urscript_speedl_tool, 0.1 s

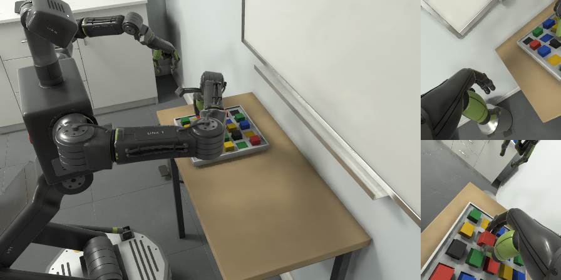R -59 834 1225, 0 100 -1, -28 1 96, 25, tips 15 27 124, 24 66 126, 6 66 125, -10 43 56, -22 42 51. L -198 757 1458, 0 100 0, -95 0 -31, 37, tips 15 -21 124, 23 -73 125, 6 -73 125, -10 -41 66, -21 -39 59. Base. Camera 1669, -2 61 79, 100 3 0

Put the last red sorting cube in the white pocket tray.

speedl(in_tool([-0.003, 0.043, 0.029, -0.02, 0.01, -0.10]), a=5) # right
rq_move(229) # right
set_thumb([0.000, 0.000, 0.000]) # right
set_index([0.000, 0.000, 0.000]) # right
set_middle([0.000, 0.000, 0.000]) # right
set_ring([0.000, 0.000, 0.000]) # right
set_little([0.000, 0.000, 0.000]) # right
speedl(in_tool([0.000, 0.000, 0.000, 0.00, 0.00, 0.00]), a=5) # left
rq_move(157) # left
set_thumb([0.000, 0.000, 0.000]) # left
set_index([0.000, 0.000, 0.000]) # left
set_middle([0.000, 0.000, 0.000]) # left
set_ring([0.000, 0.000, 0.000]) # left
set_little([0.000, 0.000, 0.000]) # left
set_base([0.000, 0.000, 0.00])
